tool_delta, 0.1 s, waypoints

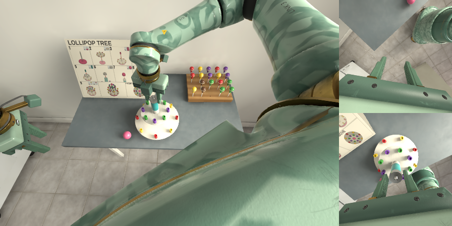R -63 426 316, 0 100 1, 95 1 -31, 39. L -396 406 134, 0 100 0, 57 0 -82, 48. Base. Head -33 60. Camera 639, 0 86 51, 100 0 0

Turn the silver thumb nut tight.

R501500500499500419500 L500500500500502500500 B500500500 E501500
